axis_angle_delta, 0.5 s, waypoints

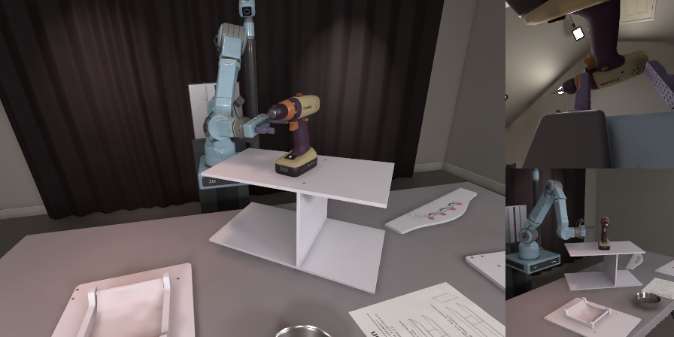R 553 154 354, 69 72 1, -71 68 18, 72. Base. Camera 1312 1 519, -93 11 -34, 14 99 -5

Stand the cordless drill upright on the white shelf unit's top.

done
